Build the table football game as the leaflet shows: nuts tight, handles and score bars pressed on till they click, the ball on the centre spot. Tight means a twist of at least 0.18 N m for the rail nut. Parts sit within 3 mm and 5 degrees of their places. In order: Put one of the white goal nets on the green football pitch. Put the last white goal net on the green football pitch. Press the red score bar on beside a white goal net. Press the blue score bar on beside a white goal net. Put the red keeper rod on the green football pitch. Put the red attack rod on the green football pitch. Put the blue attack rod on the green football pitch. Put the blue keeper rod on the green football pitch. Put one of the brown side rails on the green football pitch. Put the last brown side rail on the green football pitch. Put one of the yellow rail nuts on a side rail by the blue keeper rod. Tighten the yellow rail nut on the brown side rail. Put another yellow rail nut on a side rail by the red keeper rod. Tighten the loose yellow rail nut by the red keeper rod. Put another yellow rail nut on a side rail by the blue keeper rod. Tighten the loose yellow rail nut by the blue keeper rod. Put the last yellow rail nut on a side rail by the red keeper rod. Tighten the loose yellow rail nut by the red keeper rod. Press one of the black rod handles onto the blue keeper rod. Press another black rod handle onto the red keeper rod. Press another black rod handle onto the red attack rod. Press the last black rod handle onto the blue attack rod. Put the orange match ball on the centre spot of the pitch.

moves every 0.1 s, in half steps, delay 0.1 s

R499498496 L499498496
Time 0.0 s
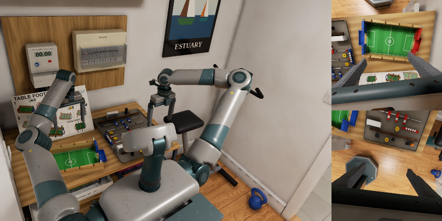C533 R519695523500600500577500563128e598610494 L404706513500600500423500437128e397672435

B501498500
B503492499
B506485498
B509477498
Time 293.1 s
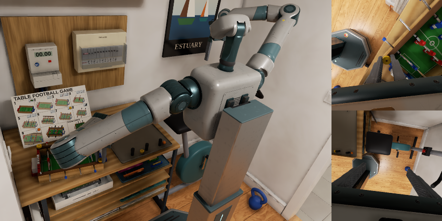C533 R599636632500600500582500557128e675551597 L447750497500600500407500536025e438659416

L505498503502644502500
L504498501502644502500
L504498501502644502500
L504498501502644502500
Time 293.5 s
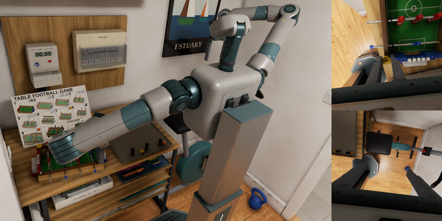C533 R599636632500600500582500557128e675551597 L447750497500600500453500588025e436656417

L504498501500644502500
L504498501500644502500
L504496501500644500500
L504496499500644500500
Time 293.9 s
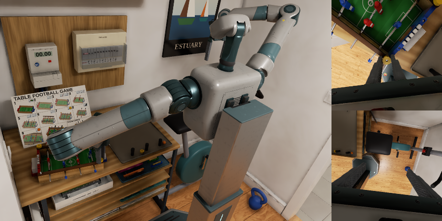C533 R599636632500600500582500557128e675551597 L447750497499600500532500595025e434653418

L504496499500642500500
L504496499500608500500
L504496499500564500500
hold
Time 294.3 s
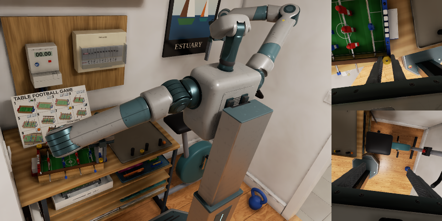C533 R599636632500600500582500557128e675551597 L447750498500600501591500541025e433651419

hold
hold
hold
hold
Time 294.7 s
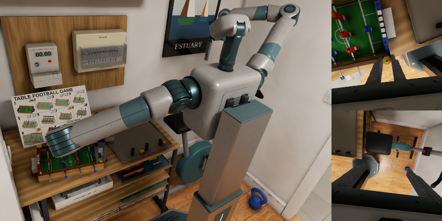C533 R599636632500600500582500557128e675551597 L447750498500600501594500535025e433651419

hold
L504496497500500500514
L504496497500500500510
hold
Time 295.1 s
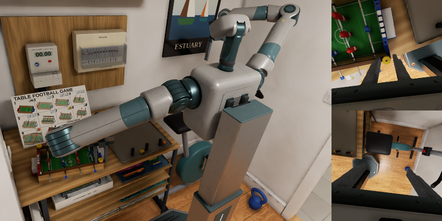C533 R599636632500600500582500557128e675551597 L447750498500600501594500535039e433651419

hold
L500500500500490500500
L500500500500450500500
L502500500500406500500
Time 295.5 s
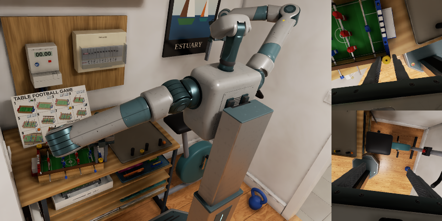C533 R599636632500600500582500557128e675551597 L447750498500600501593500538035e433651419

L502498498500374500500
L502498498500362500500
L502498498500358500500
L502498500500358500500
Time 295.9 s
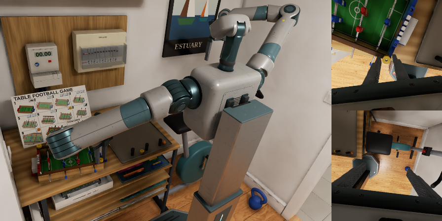C533 R599636632500600500582500557128e675551597 L447750498500600501548500588035e434652419

L502498500500356500500
L500498498500356500500
L502498498500356500500
L502498500502356500500
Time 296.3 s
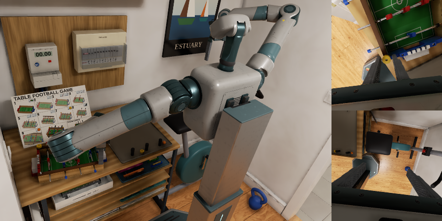C533 R599636632500600500582500557128e675551597 L447750498500600500469499595035e435655418

L502498500502356500500
L502500498500356498500e517530491
L500500498500356498500
L502500498500356498500
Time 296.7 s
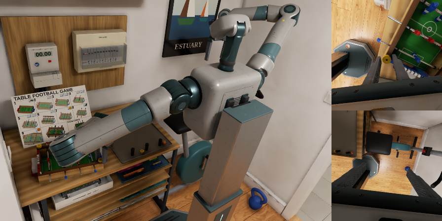C533 R599636632500600500582500557128e675551597 L447750498500600501410500543035e437658416

L502498498500356500500
L502498500500358500500
L502498498500358500500
L502498500500356498500
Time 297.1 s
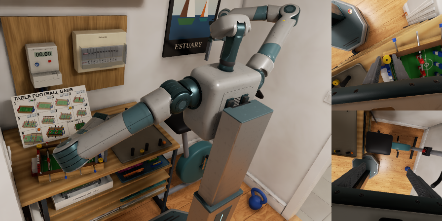C533 R599636632500600500582500557128e675552597 L447750498500600501407500464035e440662415

L500498498500356498500
L502498500500356500500
L502500498500356500500
L502500498500356500500
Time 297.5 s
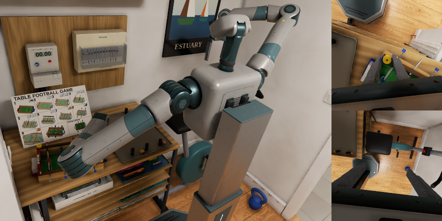C533 R599636632500600500582500557128e675552597 L447749498500600501462501407035e444668413

L500498498500356500500
L502498498500356500500
L502498498500356500500
L502500498500368500500
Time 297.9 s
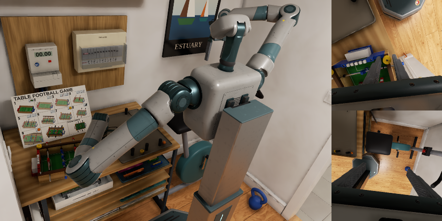C533 R599636632500600500582500557128e675552597 L447749498500600501542501409035e451677412

L502500498500406500500
hold
L500500498
hold
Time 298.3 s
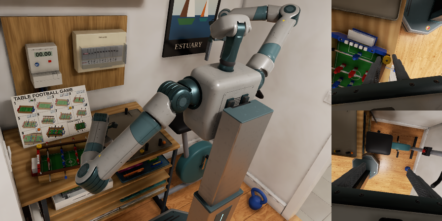C533 R599636632500600500582500557128e675552597 L447750498500600501581500441035e458686413

hold
L502500500500500500465
hold
hold
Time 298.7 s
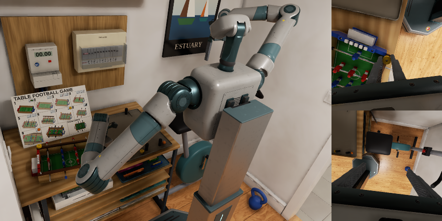C533 R599636632500600500582500557128e675552597 L447750498500600500581500442025e459687413

hold
L502498500500510500500
L502498500500550500500
L502498500500594500500
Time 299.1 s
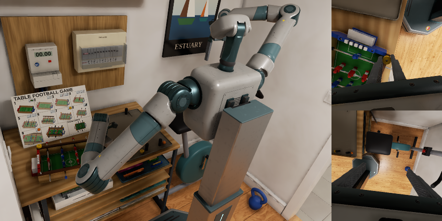C533 R599636632500600500582500557128e675552597 L447750498500600500579500439025e458687413

L502498500500624500500
L502498500500638502500
L502498500500642502500
L502498500500642502500
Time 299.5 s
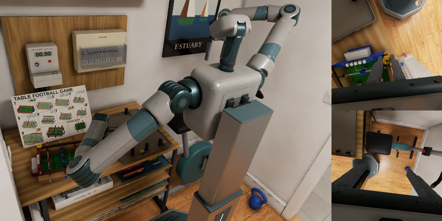C533 R599636632500600500582500557128e675551597 L447750497500600500524500403025e451678413

L502498500500642500500
L502498500500644500500
L502498500500644500500
L502498502500644502500
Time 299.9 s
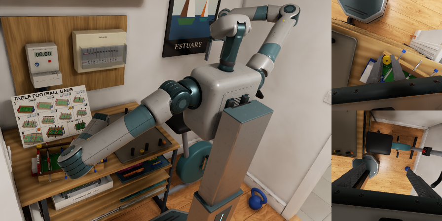C533 R599636632500600500582500557128e675551597 L447750497500600500446500416025e444668413

L502498502500644502500
L502498502500644502500
L502498502500644502500
L502498502500644502500
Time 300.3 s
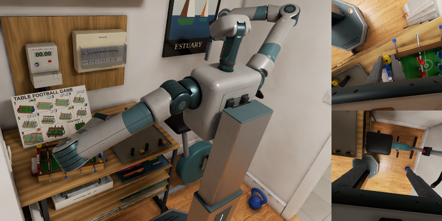C533 R599636632500600500582500557128e675551597 L447750497500600500402500482025e440662415

L502498502500644502500
L502498502500644502500
L502498502500644502500
L504498501500644502500
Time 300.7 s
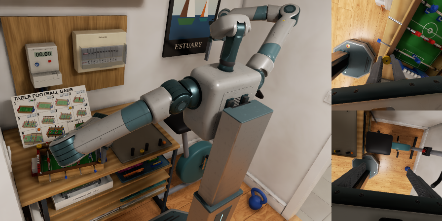C533 R599636632500600500582500557128e675551597 L447750497500600500419500559025e437658416

L504498501502644502500
L504498501502644502500
L504498501500644500500
L504498501500644500500
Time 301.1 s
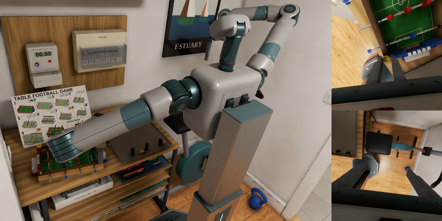C533 R599636632500600500582500557128e675551597 L447750497500600500488500599025e435655418

L504498501500644500500
L504498499500644500500
L504498499500644502500
L504498499500634502500
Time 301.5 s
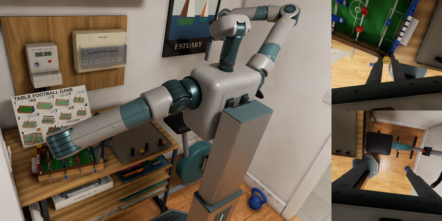C533 R599636632500600500582500557128e675552597 L447750498500600500564500577025e433652419

L504496499500594500500
L504496499500550500500
hold
L504496499500506500500
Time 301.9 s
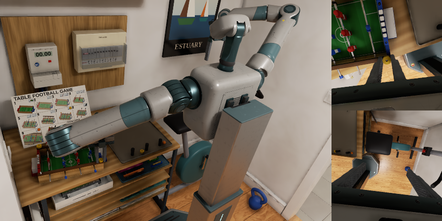C533 R599636632500600500582500557128e675552597 L447750498500600501593500536025e433651420

hold
hold
hold
hold
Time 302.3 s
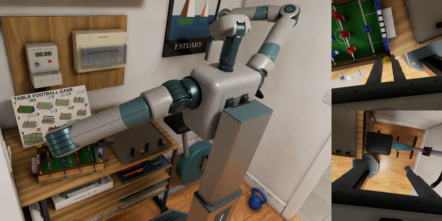C533 R599636632500600500582500557128e675552597 L447750498500600501594500535025e433651420

hold
L504496499500500500514
L504496499500500500510
hold
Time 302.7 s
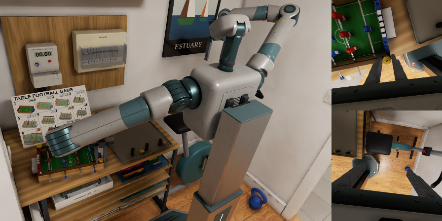C533 R599636632500600500582500557128e675552597 L447750498500600501594500535039e433651420

hold
L500500500500478500500
L500500498500436500500
L500500498500394500500
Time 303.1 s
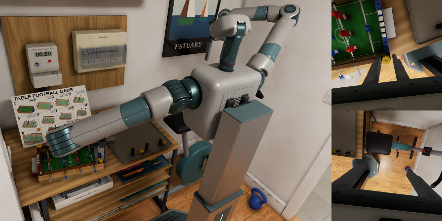C533 R599636632500600500582500557128e675552597 L447750498500600501592500540035e433651420

L502498498500370500500
L502498498500360498500
L502498500502358500500
L502498500500358500500
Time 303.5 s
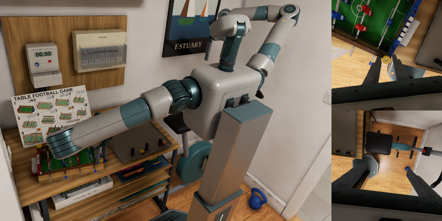C533 R599636632500600500582500557128e675552597 L447750498500600500543500590035e434652419

L502498498500358500500
L502498498500356498500
L502498498500356500500
L502498500500356500500
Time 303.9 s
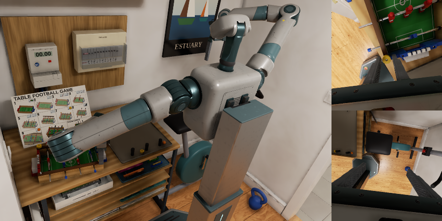C533 R599636632500600500582500557128e675552597 L447750498500600501474499597035e435655418

L502500500500356500500e515528492
L502500498500356498500
L500500498500356500500
L500498498500358500500
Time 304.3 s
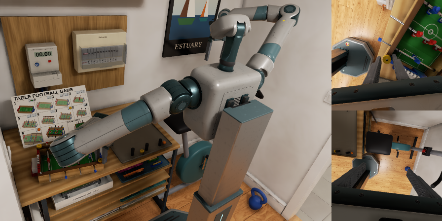C533 R599636632500600500582500557128e675552597 L447750498500600501407500538035e437658416

L502498500500358500500
L502498500500358500500
L502498498500356500500
L502498498502356500500
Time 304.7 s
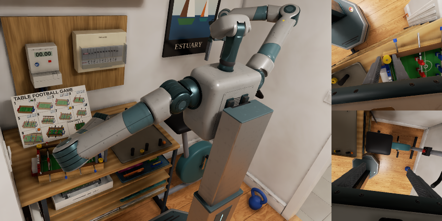C533 R599636632500600500582500557128e675552597 L447750498500600500405500469035e440662415

L502498498502356498500
L502500500502356498500e533548491
L500500498500356498500
L500500498500356500500
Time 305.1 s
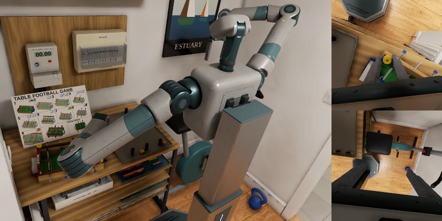C533 R599636632500600500582500557128e675552597 L447750498500600501467501405035e444668413

L500498498500358500500
L502498498500358500500
L502498498500358498500
L502500498500376500500
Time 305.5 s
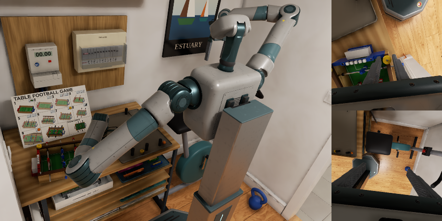C533 R599636632500600500582500557128e675552597 L447750498500600501546501411035e451677412

L502500498500420500500
L502500498
hold
L502500498500496500500
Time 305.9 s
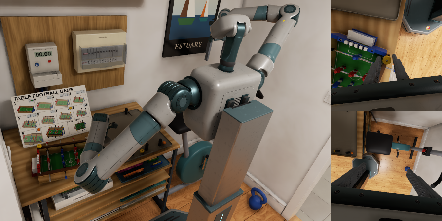C533 R599636632500600500582500557128e675552597 L447750498500600501580501440035e458685412

hold
L502500500500500500465
hold
hold
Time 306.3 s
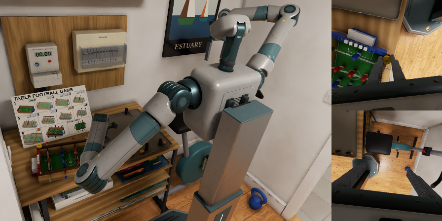C533 R599636632500600500582500557128e675552597 L447750498500600501581501441024e458686412

hold
L502498500500520500500
L502498500500560500500
L502498500500598502500
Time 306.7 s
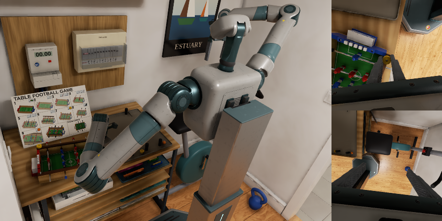C533 R599636632500600500582500557128e675552597 L447750497500600501577500436023e457686413

L502498500500624502500
L502498500500632502500
L502498500500636502500
L502498500500636502500
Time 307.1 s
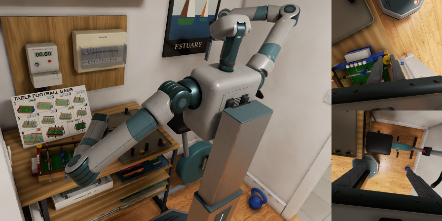C533 R599636632500600500582500557128e675552597 L447750497500600500521500402023e450677412

L502498500500636502500
L502498500500636502500
L502498500502636502500
L502498502502636502500
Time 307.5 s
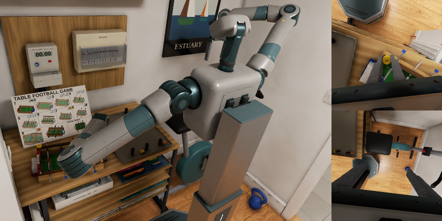C533 R599636632500600500582500557128e675552597 L447750497500600500446500416023e444668414

L502498502502636502500
L502498502502636502500
L502498502502636502500
L502498502502636502500
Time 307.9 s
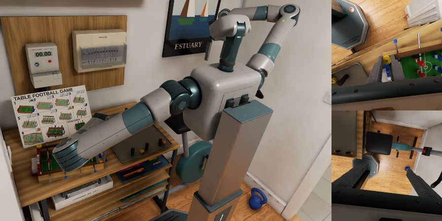C533 R599636632500600500582500557128e675552597 L447750497500600500403500477023e440662415

L502498502502636502500
L502498502502638502500
L502498502502638502500
L502498502502636502500
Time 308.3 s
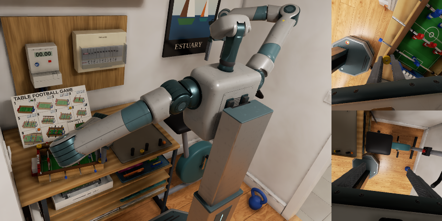C533 R599636632500600500582500557128e675552597 L447750497500600500414500552023e437658417

L502498502502636502500
L504498501502636502500
L504498501502636502500
L504498501502636502500
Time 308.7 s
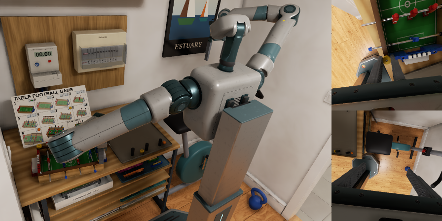C533 R599636632500600500582500557128e675552597 L447750497500600500475500597023e435655418

L504498501502638502500
L504498501502618502500
L504498499502578500500
L504498499500540500500
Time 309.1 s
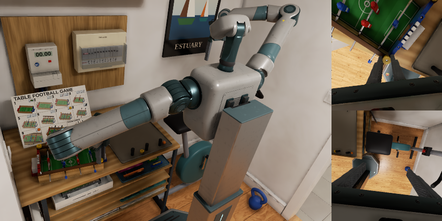C533 R599636632500600500582500557128e675552597 L447750497500600500544500590024e434653419

hold
hold
hold
hold
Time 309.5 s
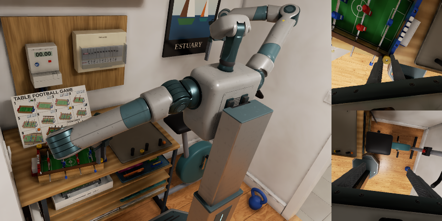C533 R599636632500600500582500557128e675552597 L447750497500600500552500585023e433653419

hold
hold
L502498500502502500515
L502498500502502500513
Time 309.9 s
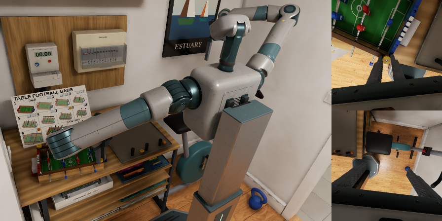C533 R599636632500600500582500557128e675552597 L447750497500600500553500585024e434653419

hold
hold
hold
hold
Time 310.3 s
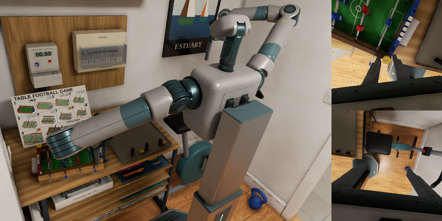C533 R599636632500600500582500557128e675552597 L447750498500600501554499584036e434652419

L502498500
hold
hold
hold
